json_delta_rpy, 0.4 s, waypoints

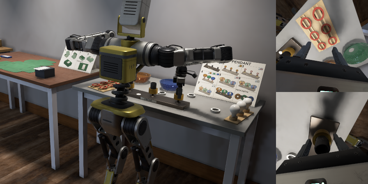R 333 -184 77, 0 0 -100, -90 -44 0, 74. L 380 410 177, 0 0 -100, 77 64 0, 72. Base. Camera -1179 -831 599, 81 51 -30, 54 -84 5

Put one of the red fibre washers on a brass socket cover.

{"right": {"position": {"x": -5.1, "y": -18.4, "z": 68.0}, "rotation": {"roll": 0.1, "pitch": -0.1, "yaw": 0.0}}, "left": {"position": {"x": -61.3, "y": 30.7, "z": -68.8}, "rotation": {"roll": 0.2, "pitch": 0.1, "yaw": 6.0}}}
